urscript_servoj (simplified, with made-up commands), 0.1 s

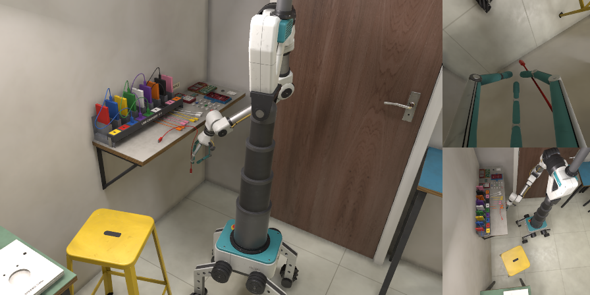R joints -7 28 -39 82 2 -43 27, 402 -252 601, 37 2 -93, 88 31 35, 20, tips 0 -17 200, 14 8 200, -14 8 199. Torso joints 521. Base. Camera -278 1327 1737, 27 -81 -52, -94 -34 4
servoj([-0.1169, 0.4889, -0.6862, 1.4352, 0.0435, -0.7453, 0.4671])
rq_move(226)
set_thumb([0.000, -0.017, 0.200])
set_index([0.014, 0.008, 0.200])
set_middle([-0.014, 0.008, 0.199])
set_torso([0.521])
set_base([0.000, 0.000, 0.0000])

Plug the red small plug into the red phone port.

servoj([-0.0937, 0.4651, -0.6914, 1.3718, 0.0423, -0.7122, 0.4596])
set_index([0.014, 0.009, 0.200])
